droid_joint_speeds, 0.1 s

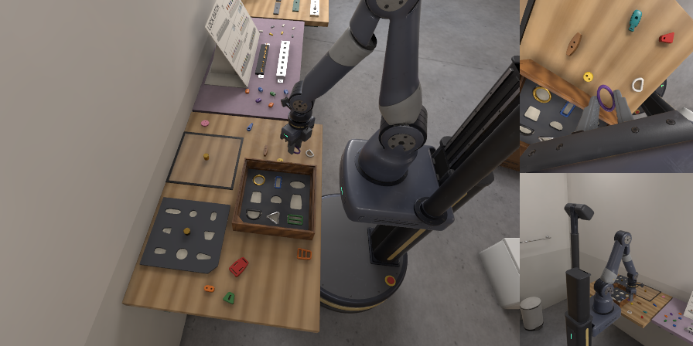R joints 12 28 123 -1 28 28, 333 -58 82, 0 -1 -100, -62 -78 1, 27. Torso joints 525. Base. Camera 382 596 871, 6 -56 -83, -99 -12 1

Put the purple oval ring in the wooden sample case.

[-0.75, -0.10, 0.21, -0.07, -0.12, -0.44, 0.81, 0.000, 0.000, 0.000, 0.00]
